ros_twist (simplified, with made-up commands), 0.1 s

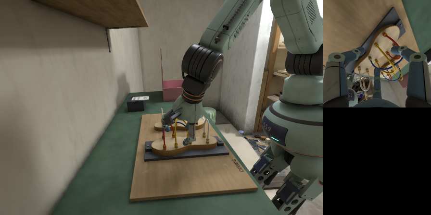R 513 138 120, 15 -36 -92, 20 -90 38, 69, tips 0 -41 146, 39 22 146, -36 21 146. Base. Camera 593 605 393, -4 -93 -36, -100 6 -5

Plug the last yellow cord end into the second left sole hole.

twist: {linear: {x: -0.087, y: -0.013, z: 0.239}, angular: {x: -0.16, y: -0.21, z: 0.18}}
gripper: {position: 0.068}
thumb: {thumb_x: 0.000, thumb_y: 0.000, thumb_z: 0.000}
index: {index_x: 0.000, index_y: 0.000, index_z: 0.000}
middle: {middle_x: 0.009, middle_y: -0.012, middle_z: 0.004}
cmd_vel: {linear: {x: 0.000, y: 0.000}, angular: {z: 0.00}}
